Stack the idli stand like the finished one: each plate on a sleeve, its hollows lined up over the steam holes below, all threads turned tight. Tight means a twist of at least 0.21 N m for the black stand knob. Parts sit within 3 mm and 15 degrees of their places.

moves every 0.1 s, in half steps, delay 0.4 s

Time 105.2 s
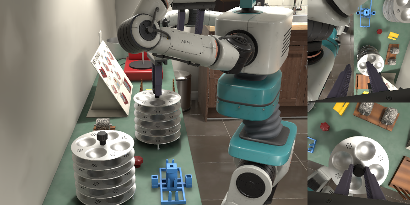C522 R506628581500600500487500599030e542565646 L531572539495597525402500481042e495549474

R500500500500618500500
R500500500500618500500
R500500500500610500500
R500500500500568500500
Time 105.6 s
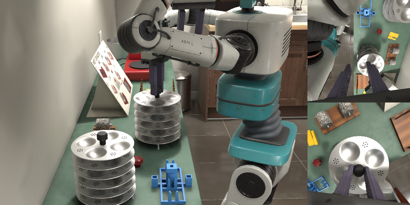C522 R506628581500600500568500573030e542564646 L531572539495597525402500481042e495549474

R500500500500524500500
hold
hold
R500500500500500500513
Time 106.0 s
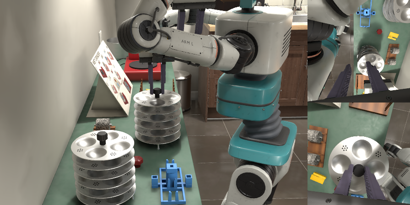C522 R506628581500600500600500496030e542563646 L531572539495597525402500481042e495549474

hold
hold
hold
R500500500500492500500
R500502500500454500500
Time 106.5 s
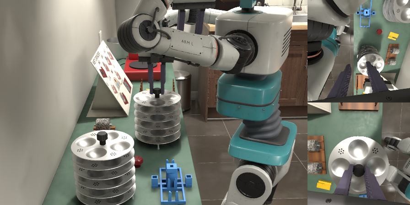C522 R506628581500600500599500486030e542563646 L531572539495597525402500481042e495549474

R500502500500412500500
R500502500500394500500
R500500500499390502500
R500500500499388502500
